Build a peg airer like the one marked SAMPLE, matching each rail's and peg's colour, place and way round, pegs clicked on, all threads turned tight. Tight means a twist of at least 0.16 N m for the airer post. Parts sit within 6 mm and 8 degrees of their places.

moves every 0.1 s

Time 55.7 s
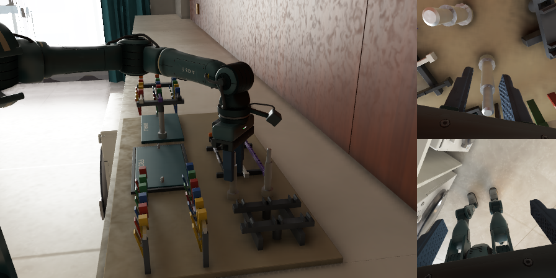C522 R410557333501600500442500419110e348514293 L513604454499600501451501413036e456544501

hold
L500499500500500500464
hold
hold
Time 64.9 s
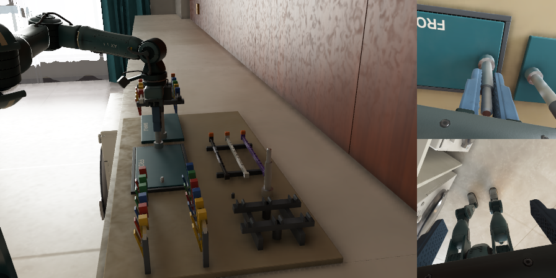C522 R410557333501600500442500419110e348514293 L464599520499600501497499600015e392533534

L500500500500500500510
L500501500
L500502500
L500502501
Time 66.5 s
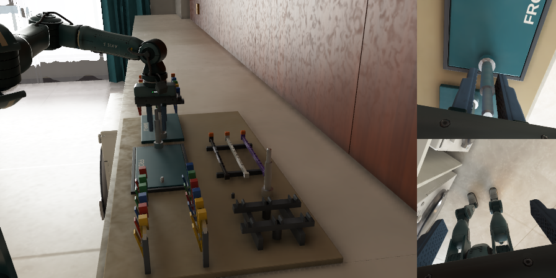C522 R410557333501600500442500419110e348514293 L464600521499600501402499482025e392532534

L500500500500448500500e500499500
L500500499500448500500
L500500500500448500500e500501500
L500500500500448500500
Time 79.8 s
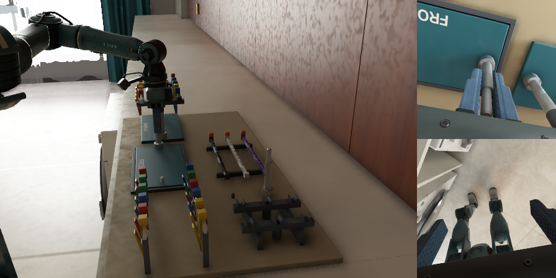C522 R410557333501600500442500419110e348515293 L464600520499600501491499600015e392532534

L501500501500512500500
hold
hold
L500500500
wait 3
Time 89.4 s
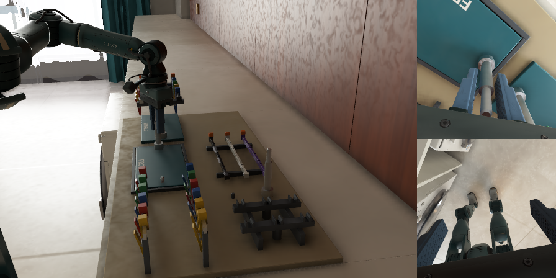C522 R410557333500600500442500419110e348515293 L464601521499600501446498584024e392530534

L500500500500448500500e500500500
L500500500500448500500
L500500500500448500500e500499500
L500499500500448500500
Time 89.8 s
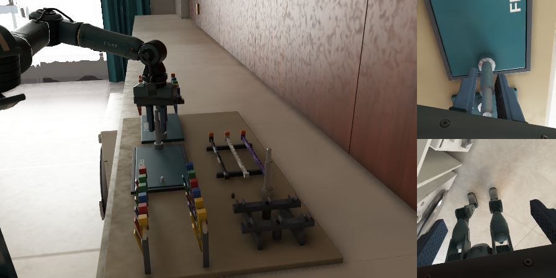C522 R410557333501600500442500419110e348515293 L464601521499600501401499513024e392530534

L500500500500448500500e500499500
L500500500500448500500
L500500500500448500500e500499500
L500500500500447500500
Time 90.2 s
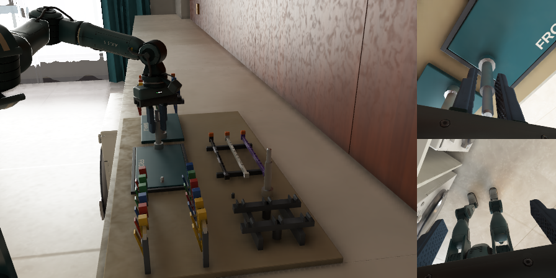C522 R410557333500600500442500419110e348514293 L464601521499600501421500439024e393529534

L500500500500448500500e500500500
L500500500500448500500
L501500500500448500500e500499500
L500500500500448500500
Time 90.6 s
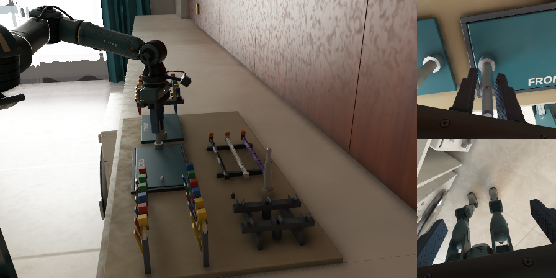C522 R410557333500600500442500419110e348515293 L464601521499600501486501401024e393528534

L500500500500448500500e499499500
L500500500500448500500
L500500500500448500500
L500500500500448500500e500499500
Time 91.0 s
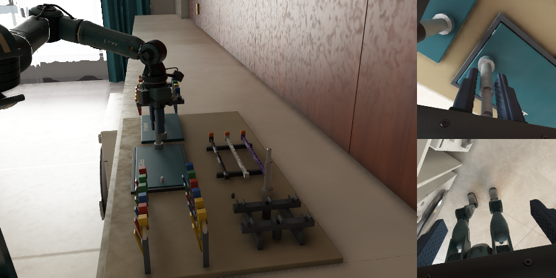C522 R410557333500600500442500419110e348515293 L464601521499600501560501420024e393526534

L500500500500448500500
L500500500500448500500
L500500500500448500500e501497499
L500500499500448500500
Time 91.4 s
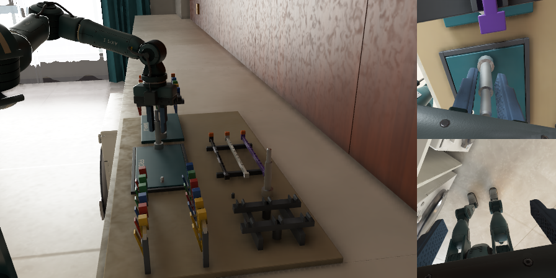C522 R410557333500600500442500419110e348515293 L464601521499600501597501475024e393526533

L500500500500454501500e501499500
L500500500500464501500
L500500500500477500500
L500500500500490500500
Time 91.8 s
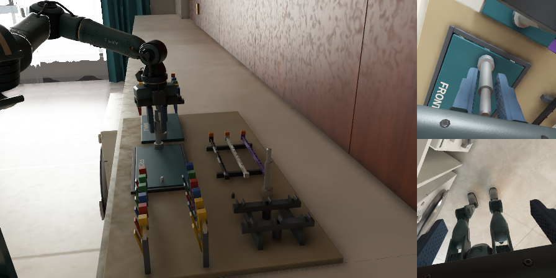C522 R410557333501600500442500419110e348515293 L464601521499600501593501538024e394525533

hold
L500500500500500500500
L500500500500500500476
hold
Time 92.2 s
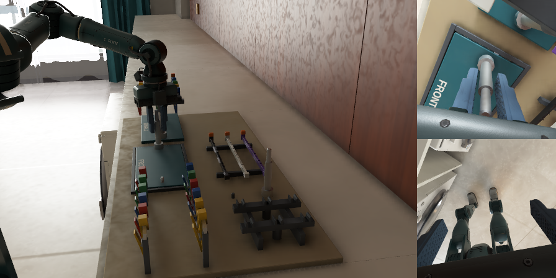C522 R410557333500600500442500419110e348515293 L464601521499600501592501540021e394525533

hold
hold
hold
hold
L501500501500508500500
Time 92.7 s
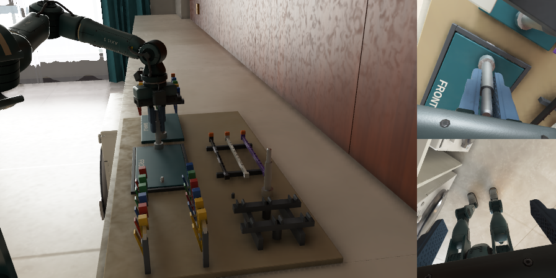C522 R410557333501600500442500419110e348515293 L464601520499600501592501540015e394525533

L501500501500521500500
L501500501500535499500e497505501
L501500501500547499500
L501500501500553500500
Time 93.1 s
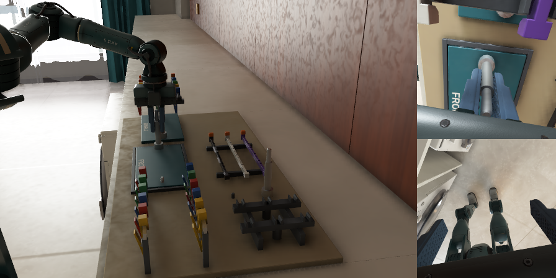C522 R410557333501600500442500419110e348515293 L464601520499600501600501494015e393526533

L501500501500556500500e498505501
L501500501500556500500
L501500501500556500500
L501500501500556500500e498503501
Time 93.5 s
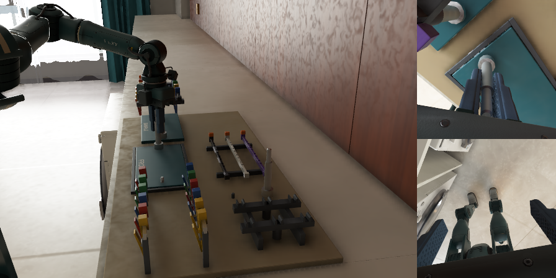C522 R410557333501600500442500419110e348515293 L464601520499600501563502423015e393527534

L501500501500556500500
L501500501500556500500
L501500501500556500500e500502500
L501500501500556500500
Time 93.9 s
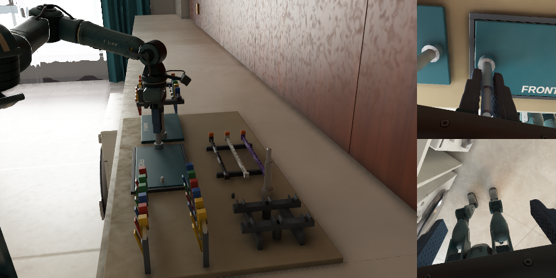C522 R410557333500600500442500419110e348515293 L464601520499600502486501401015e393528534

L501500501500556500500e498506501
L501500500500556500500
L501500500500556500500
L501500500500556500500e500502500
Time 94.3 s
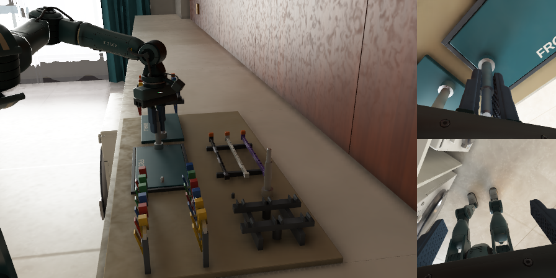C522 R410557333501600500442500419110e348514293 L464601521499600501418500443015e393529534

L501500501500556500500
L501500501500552500500
L501500500500546500500e501502500
L501500500500537500500
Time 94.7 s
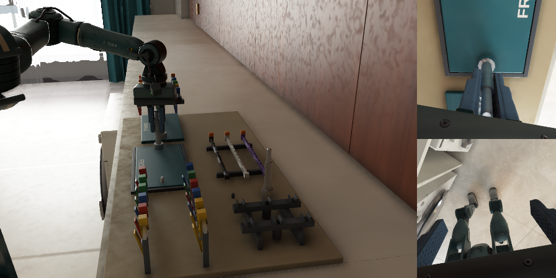C522 R410557333501600500442500419110e348515293 L464601520499600501401499515015e392529534

L500500500500528500500
L500500500500523500500
L501500501500521500500e499504501
L501500501500520500500
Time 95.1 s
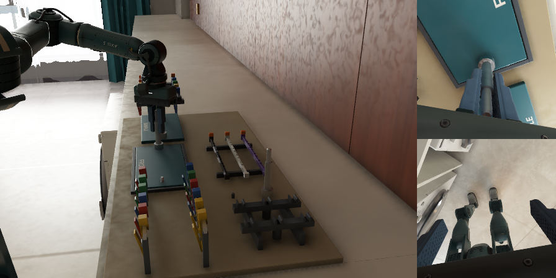C522 R410557333501600500442500419110e348515293 L464601521499600501413498550015e392530534

L501500500500520500500
L501500500500518500500
L500500500500513500500
L500500500500508500500
